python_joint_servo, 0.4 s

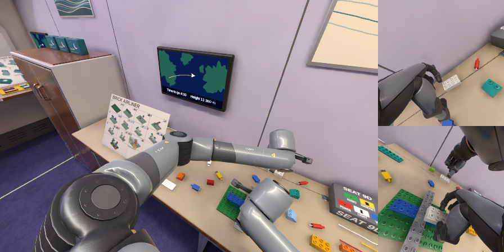R joints 41 16 -65 107 11 -98 80, 485 81 850, -5 1 -100, 100 -4 -5, 15, tips 17 24 108, 26 66 109, 6 45 64, -13 42 57. L joints 58 38 -63 81 38 -71 69, 702 120 857, -6 -2 -100, -98 -19 7, 25, tips 17 -18 108, 27 -75 109, 6 -44 74, -13 -40 66. Torso joints 622. Base. Head 45 35. Camera 113 63 1394, 58 58 -57, 71 -71 0
right.servo_j([0.721, 0.284, -1.135, 1.866, 0.185, -1.715, 1.397])
right.gripper.move(0.015)
right.move_thumb(0.017, 0.024, 0.108)
right.move_index(0.026, 0.066, 0.109)
right.move_middle(0.006, 0.045, 0.064)
right.move_ring(-0.013, 0.042, 0.057)
left.servo_j([1.017, 0.664, -1.100, 1.418, 0.667, -1.231, 1.208])
left.gripper.move(0.025)
left.move_thumb(0.017, -0.018, 0.108)
left.move_index(0.027, -0.075, 0.109)
left.move_middle(0.006, -0.044, 0.074)
left.move_ring(-0.013, -0.040, 0.066)
torso.move(0.622)
base.move(0.000, 0.000, 0.000)
head.move(0.785, 0.611)

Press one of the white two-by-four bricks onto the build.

right.servo_j([0.734, 0.240, -1.153, 1.803, 0.181, -1.687, 1.410])
right.gripper.move(0.001)
right.move_thumb(0.020, 0.042, 0.101)
right.move_index(0.025, 0.048, 0.099)
right.move_ring(-0.013, 0.041, 0.058)
left.servo_j([1.014, 0.665, -1.100, 1.419, 0.667, -1.229, 1.209])
left.gripper.move(0.026)
left.move_thumb(0.017, -0.017, 0.108)
left.move_index(0.027, -0.076, 0.109)
left.move_middle(0.006, -0.044, 0.075)
left.move_ring(-0.013, -0.041, 0.066)
base.move(0.000, 0.000, -0.001)
